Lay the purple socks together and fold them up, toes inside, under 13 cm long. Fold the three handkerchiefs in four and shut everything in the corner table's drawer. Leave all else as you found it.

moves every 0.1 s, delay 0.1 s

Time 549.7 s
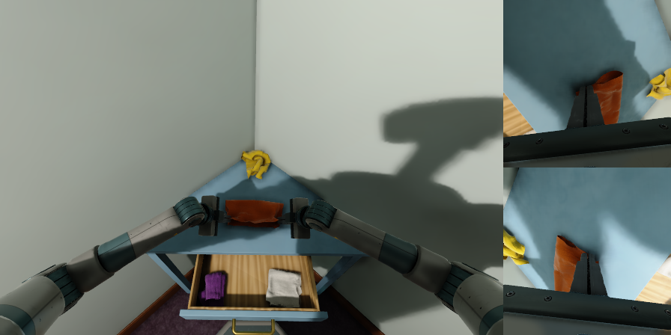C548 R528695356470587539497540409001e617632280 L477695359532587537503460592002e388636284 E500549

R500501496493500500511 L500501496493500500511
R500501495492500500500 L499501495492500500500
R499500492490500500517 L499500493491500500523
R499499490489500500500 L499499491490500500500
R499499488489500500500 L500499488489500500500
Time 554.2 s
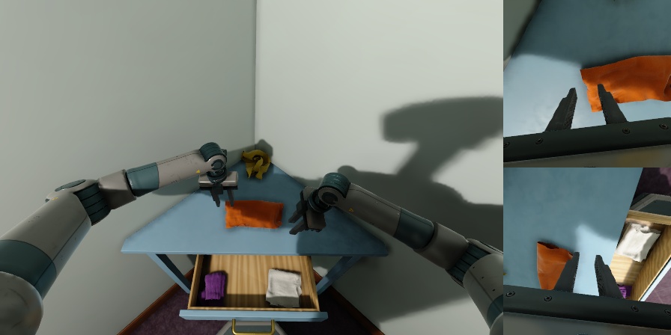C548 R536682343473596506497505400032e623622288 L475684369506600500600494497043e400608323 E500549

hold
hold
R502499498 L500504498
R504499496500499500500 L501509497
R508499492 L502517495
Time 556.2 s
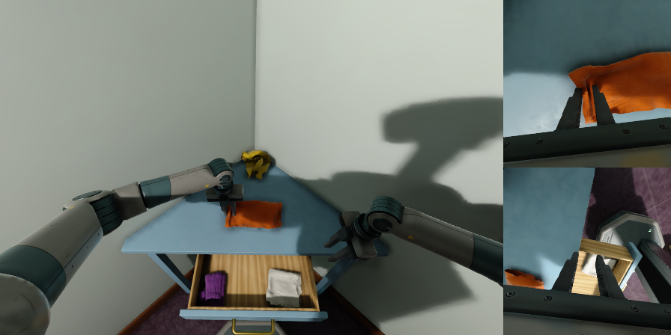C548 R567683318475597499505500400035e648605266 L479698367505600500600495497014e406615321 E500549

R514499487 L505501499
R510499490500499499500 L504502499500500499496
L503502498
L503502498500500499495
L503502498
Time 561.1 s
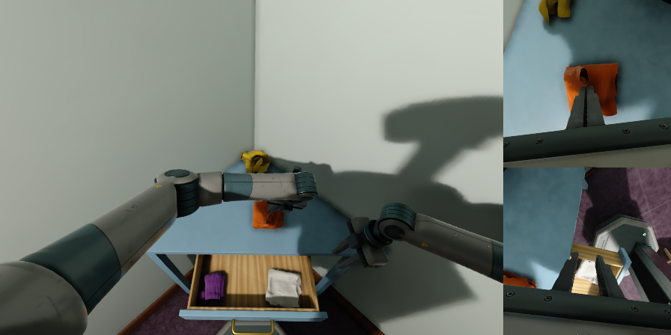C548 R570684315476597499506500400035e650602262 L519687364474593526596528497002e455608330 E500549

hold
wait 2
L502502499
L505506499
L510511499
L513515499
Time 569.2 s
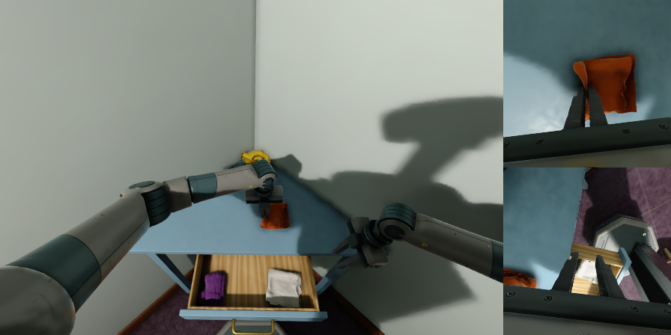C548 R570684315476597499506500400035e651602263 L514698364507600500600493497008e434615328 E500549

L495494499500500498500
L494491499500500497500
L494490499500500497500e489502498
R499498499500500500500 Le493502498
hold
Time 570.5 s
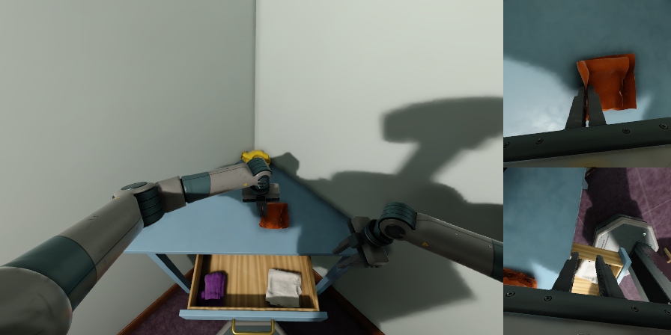C548 R570683315476597499506500400035e651601262 L512695364510599500599490497005e430615327 E500549

L490499498500485500500
L486499497499479500500
L485499497499477500500
L485499497499476500500
L485499495499476500500
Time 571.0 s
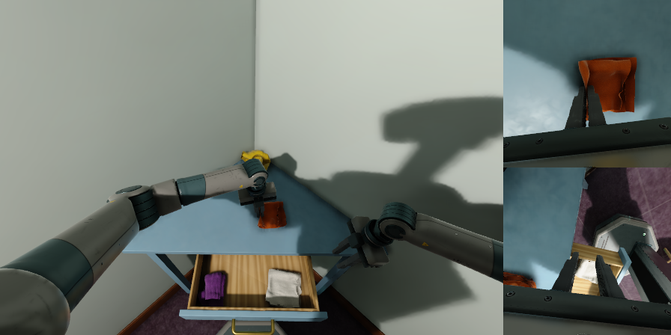C548 R570683315476597499506500400035e651601262 L508695363510600501597490521005e426618325 E500549

L485499494499476500500
L485499494499476500500
L487499493499476500500
L487500492499476500500
L487500491499476500500e492512487
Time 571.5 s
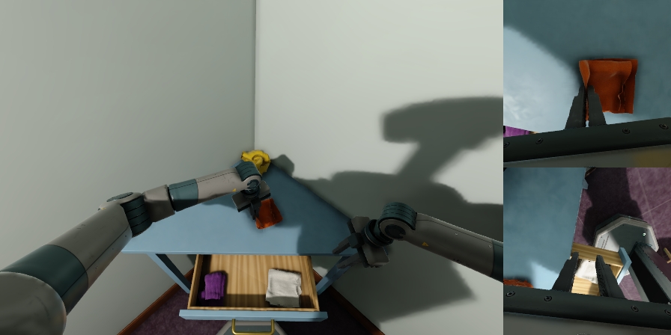C548 R570683315476597499506500400035e651601262 L503695361509600503585491552005e421621321 E500549

L488499490499476500500
L489499489499476500500
L489499488499476500500
L489499488499476500500
L490499488499476500500
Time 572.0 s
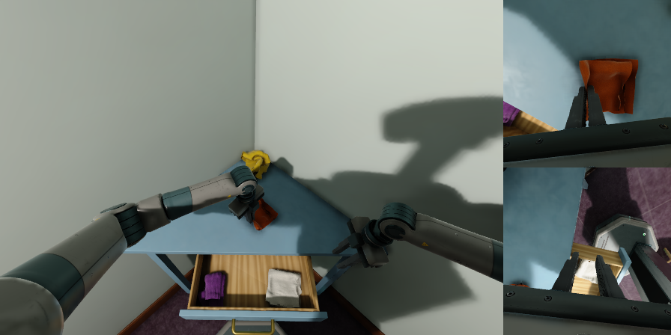C548 R570684315476597499506500400035e651601262 L498696358508600504564492576005e417625316 E500549

L491499487499476499500
L492500486499476499500
L493499486499476499500
L493500486499476499500
L495499486499476499500e499515483
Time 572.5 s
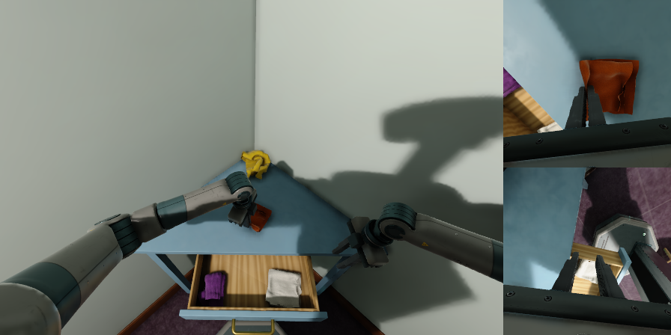C548 R570684315476597499506500400035e651601262 L496696353508600505536493593005e415630311 E500549

L495500485499476500500
L497499484500476499500
L497499483500478499500
L498499479500484499500
L498499473
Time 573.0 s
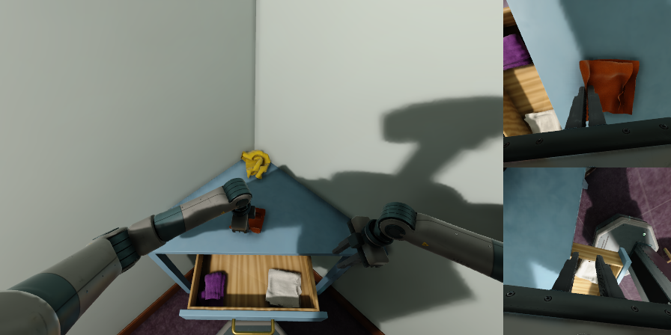C548 R570683315476597499506500400035e651601262 L494695347508600506506493600005e414635304 E500549

L499499466500496499500
L499499462
L499499465
L499499471500500499500
L499499482
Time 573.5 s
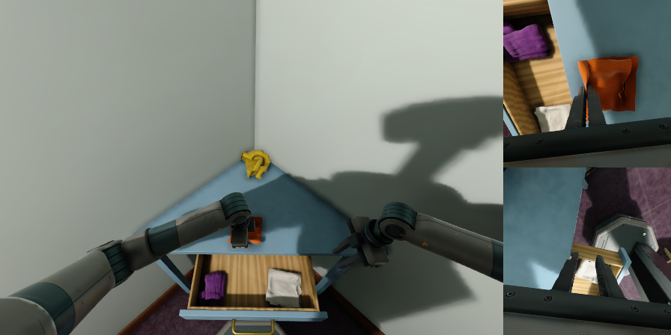C548 R570683315476597499506500400035e651601263 L494695335508599507503493600005e411639297 E500549

hold
hold
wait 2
L499499491
L499500483500500499500e498506489
L499502473
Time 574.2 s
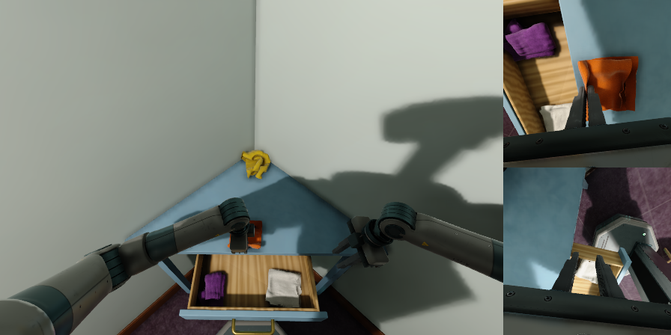C548 R570683315476597499506500400035e651601262 L494695330509599507503493600005e409640295 E500549

L499504467500500498500
L499508466499500498500
L499512468499500498500
L498516472499500498500
L499520475498500498500
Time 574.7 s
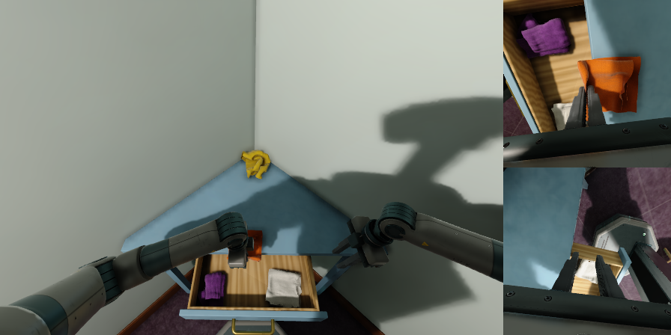C548 R571683315476597499506500400035e651601263 L494698320511599506503494600005e407643288 E500549

L498522477
L499524479498500498500
L498524480
L499524482498500498500
L499523483
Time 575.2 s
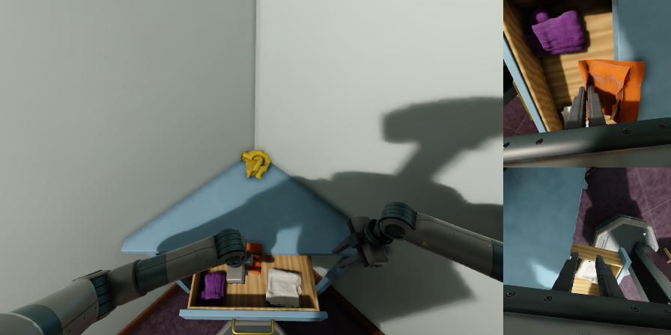C548 R571683315476597499506500400035e651601263 L493707312513599504503496600005e404645281 E500549

L499521484498500499500
L499520484497500500500
L499518484497500500500
L499517486497500500500
L499516487
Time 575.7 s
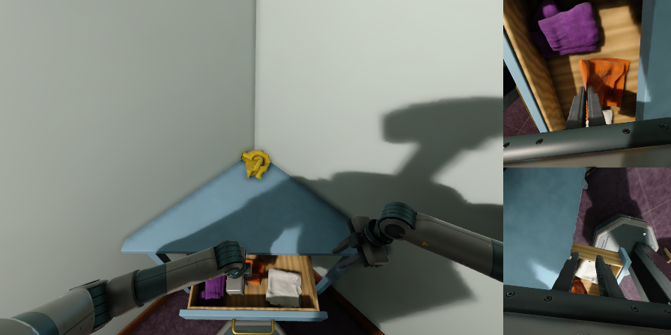C548 R571683315476597499506500400035e651601263 L493716306514599500503499600005e404647277 E500549

L499514488498500500500
L499511490
L500506493
hold
hold
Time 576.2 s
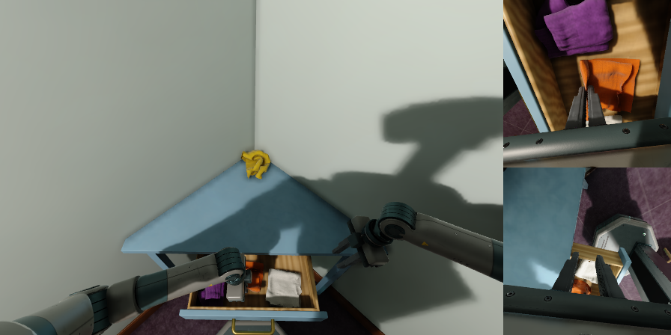C548 R571683315476597499506500400035e651601263 L493720302513599498503502600005e404648275 E500549

L499500499
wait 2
L499502500501500501500
L499504501502500501500
L499505502503500502500
L499506501503500503507e507503496
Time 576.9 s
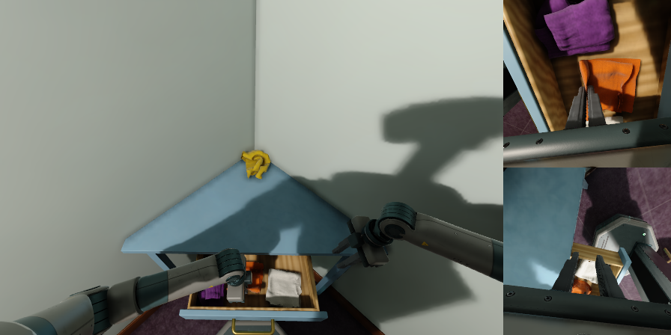C548 R571683315476597499506500400035e651601263 L493721302513599499503501600005e405648275 E500549

L499504498
L500502495500500501519
L499500492
L500499491499500500503
L499497493499500500500
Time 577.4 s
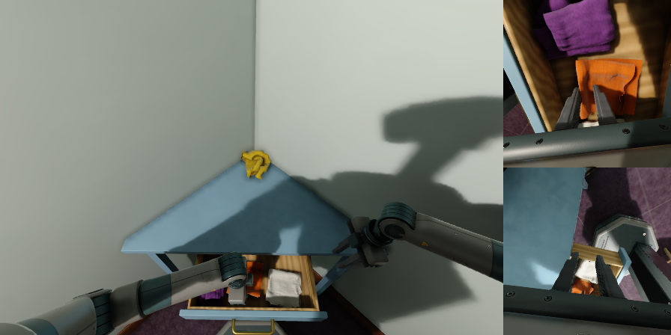C548 R570684315476597499506500400035e651601263 L493723301511599500503499600028e406649273 E500549

L499495496
L499492499
L499489500500500500503
L499484501
L499479502499500499500
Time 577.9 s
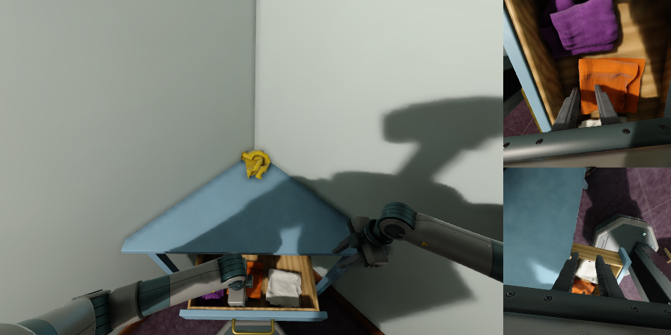C548 R570684315476597499506500400035e651601263 L493721300510599500503500600031e406649273 E500549

L499472504
L499466506498500498500
L498463507498500498500
L498463507498500498503
L498469505498500498500
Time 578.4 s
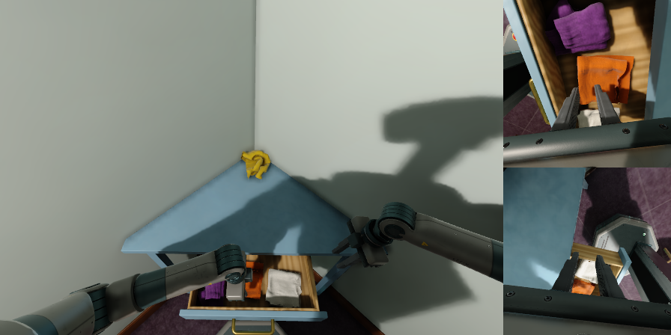C548 R570684315476597499506500400035e651601263 L493709302512599498503502600031e404647278 E500549

L499476504
L499485502
hold
hold
hold
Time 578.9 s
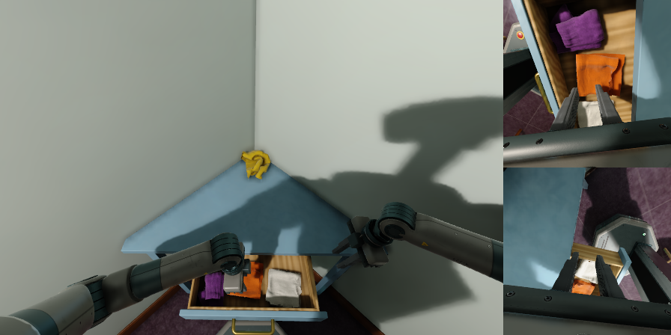C548 R571684315476597499506500400035e651601263 L493702303514599496503503600034e403645280 E500549

hold
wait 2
L499492503
L499484507501500500500
L500473514503500500500e499490523
L500467519504500500500e498485530
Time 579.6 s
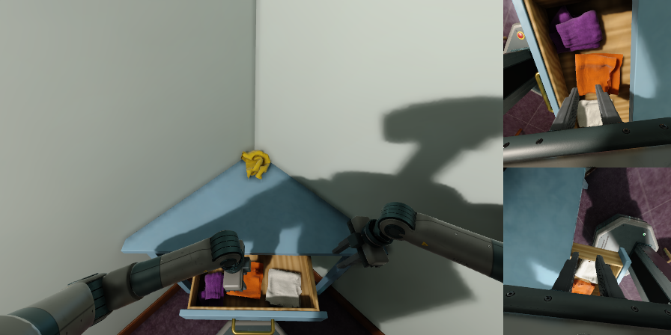C548 R571684315476597499506500400035e651601263 L493698305514599497503503600034e403644282 E500549

L500465524505500500500e499483533
L499469527504500500500e498481535
L500476531504500500500e498479536
L499483536504500500500e498479534
L500489543505501500500
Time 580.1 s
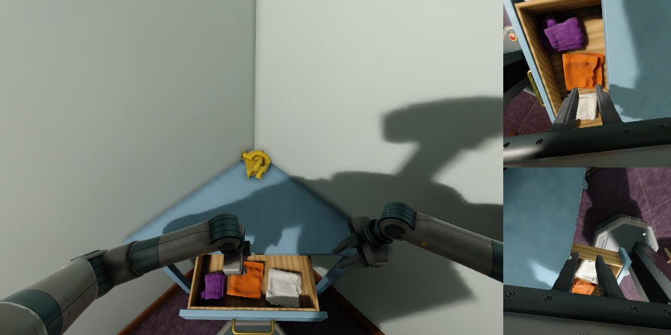C548 R570684315476597499506500400035e651601263 L493687316514599503503496600034e403637296 E500549

L500493550505501500500
L501495558505501501500
L500495564505501501500
L501496568505502501500
L500496571506502501500
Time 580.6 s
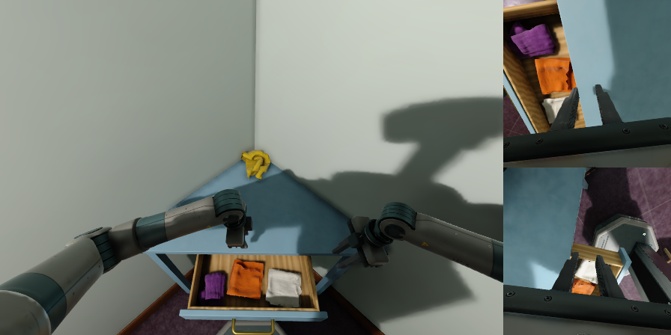C548 R571684315476597499506500400035e651601263 L494685341513599509505490599034e405630306 E500549

L500496573506502501500
L500496573506502501500e517482526
L500496573506502501500e520482526
L500497573506502501500e522482525
L501497572505502501500e524481526
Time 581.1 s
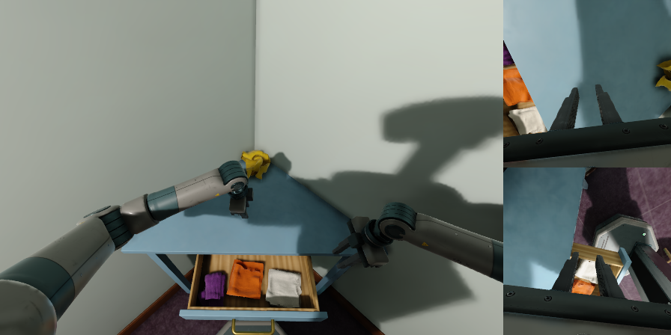C548 R571684315476597499506500400035e651601262 L495684367511598515508484598034e412623317 E500549

L500497571505502501500
L500497567505502501500
R499499499 L500497562505501501500
L500497554505501501500
L500498546504501501500
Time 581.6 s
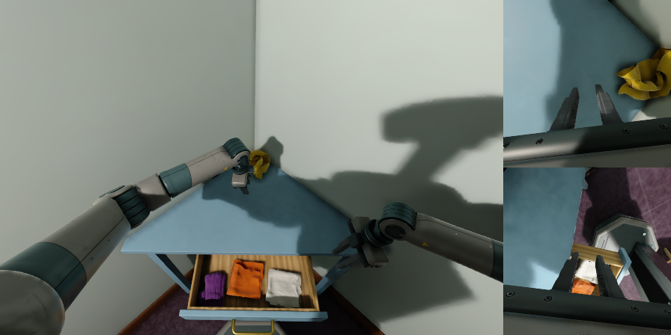C548 R570683315476597499506500400035e651601262 L495683393510597520510479597034e422615326 E500549

L499498535503501501500
L499499524
L499499514
hold
hold
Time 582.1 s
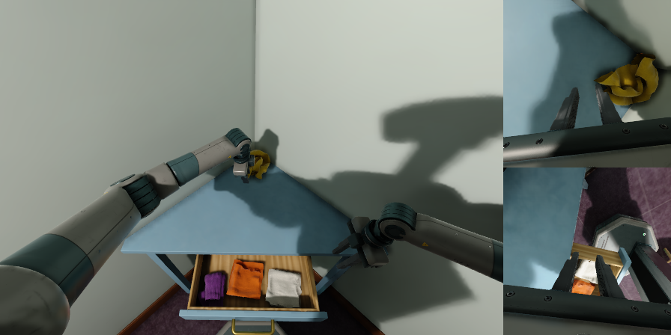C548 R570684314476597499506500400035e651601262 L495683403510597522511477597034e427611329 E500549

L499499499501500500500
hold
hold
L499501504500499500500
L499504509500498501504
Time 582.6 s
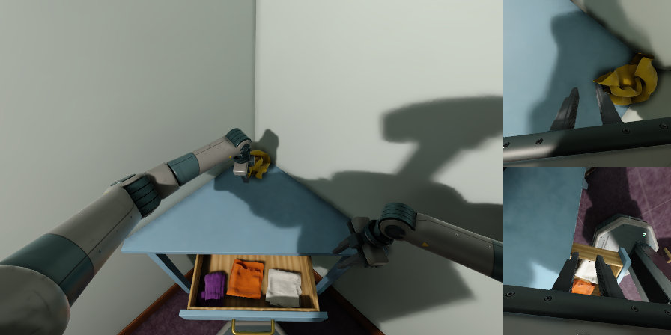C548 R570684315476597499506500400035e651601262 L495684403509597523511476596034e427611329 E500549

L499509517500497501500
L499513521501496502504
L499516522501496502500
L499516519501496502500
L498516512501497502500
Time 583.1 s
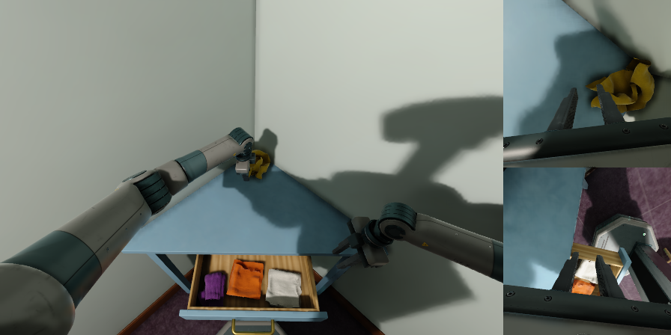C548 R570684314476597499506500400035e651601262 L496689411506597523507476597039e436609331 E500549

L498516505
L498516501501499502500
L498515499
L499512499
L500509499500500501500
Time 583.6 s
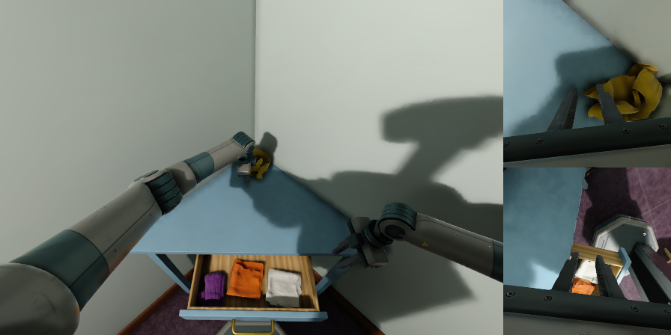C548 R570683314476597499506500400035e651601262 L495695412504597524506476597039e441610331 E500549

L500505499
hold
L499500499
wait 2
L501500499
L502500500500500500494
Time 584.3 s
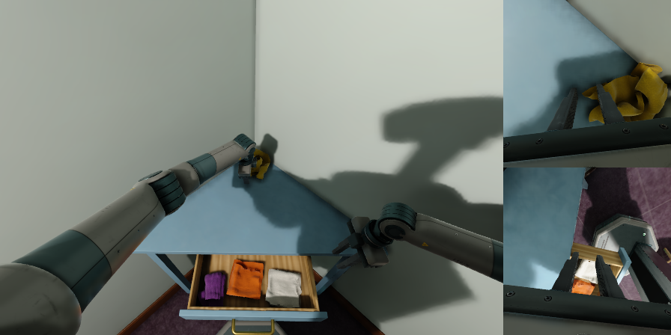C548 R570684315476597499506500400035e651601262 L495697413503597524506476597039e443610331 E500549

L502501501
L501500502500500500496
L501500502
L500500502501500499494
L499500502
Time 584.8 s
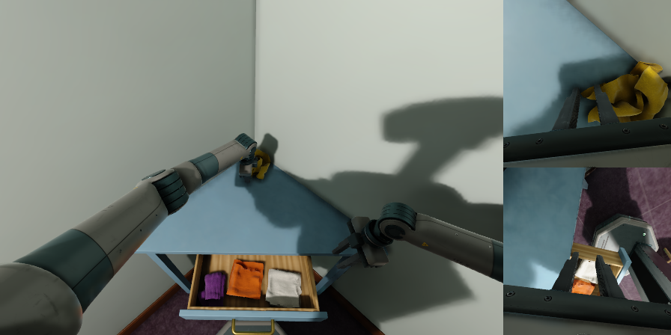C548 R570684315476597499506500400035e651601262 L496697413503597523506477597024e445609331 E500549

L499500502501500499497
L499500502
L499500502500500500495
L499501503
L499500503500500500495
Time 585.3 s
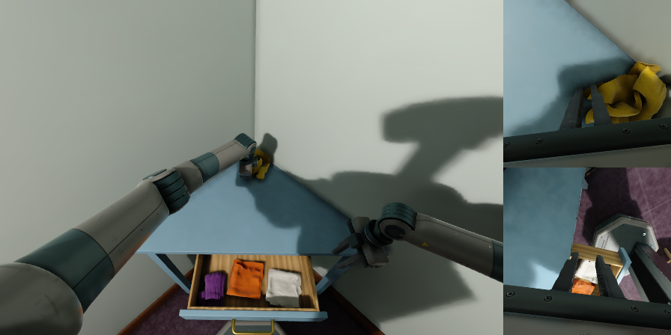C548 R570683315476597499506500400035e651601262 L496697415503597524506476597016e447609332 E500549

L499501503
L500500502501500500497
L500501502
L500500502500500500497
L500501503
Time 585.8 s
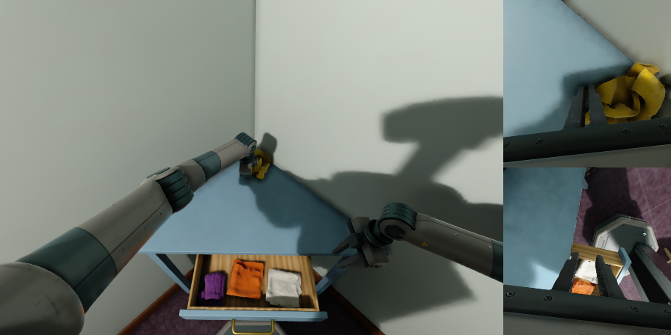C548 R570683315476597499506500400035e651601262 L496698416503597524506476597000e449608332 E500549

L499500503
L499500502
L499501502
hold
hold
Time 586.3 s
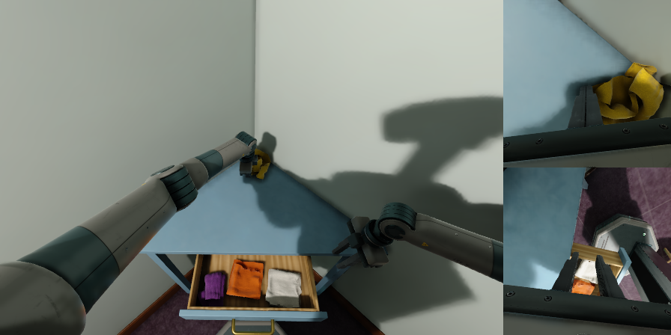C548 R570684315476597499506500400035e650601262 L497698417503597523506477597000e452606332 E500549

hold
L498500498
L498496496501500499500
L498492494
L498485491501501498500
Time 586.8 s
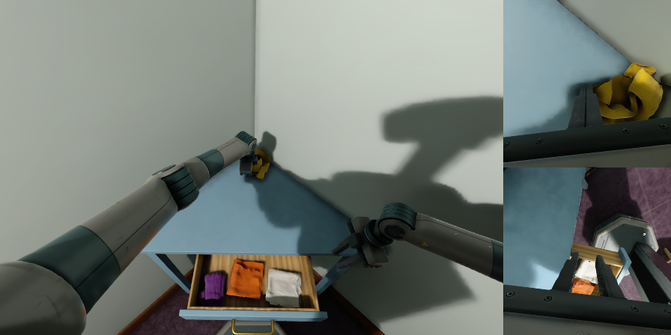C548 R570684315476597499506500400035e650601262 L496698417503597524506476597000e449607332 E500549

L499479488501501497500
L499478488501501497500e474507496
L499481489e480505496
L499487492
L499493496
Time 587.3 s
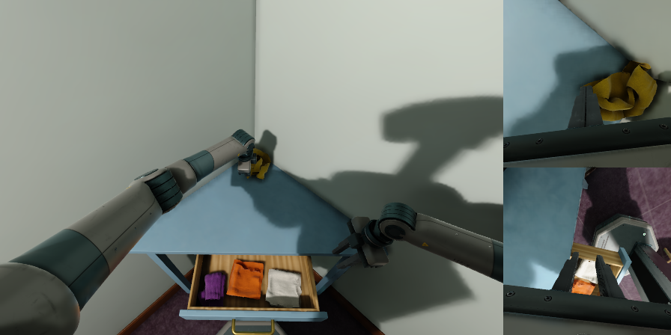C548 R570684315476597499506500400035e651601262 L496691414506597525506475597000e439610331 E500549

hold
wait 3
L499498498
hold
hold
hold
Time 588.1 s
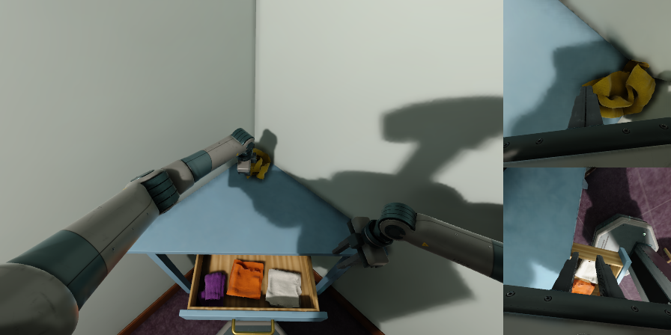C548 R570684314476597499506500400035e651601262 L496690413506597525506475597000e439610331 E500549

L499501503501500500500
L499503508501499501500
L499507512501499502500
L499509513500499503500
L500513509
L499514505
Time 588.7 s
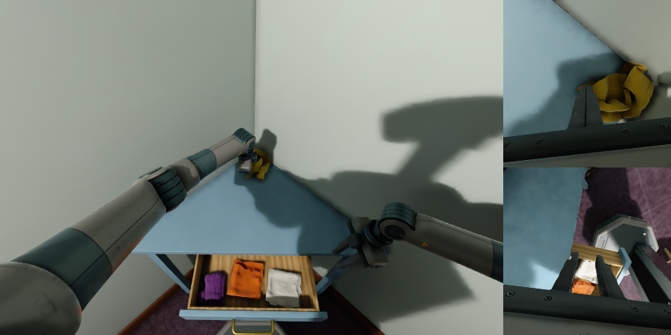C548 R570684314476597499506500400035e651601262 L496693417504597525506475597000e446607332 E500549

L499514502
L498512500
L498509497500500500500
L499505493499500500500
L499502488497500501500
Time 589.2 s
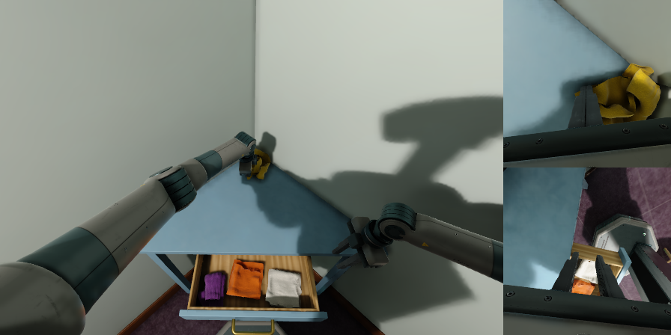C548 R570684315476597499506500400035e651601262 L496698418504597525506475597000e450607332 E500549

L499502483495499501500
L498502478493499501500
L498502474491499501500
L498502471490499501500
L498502469489499501500
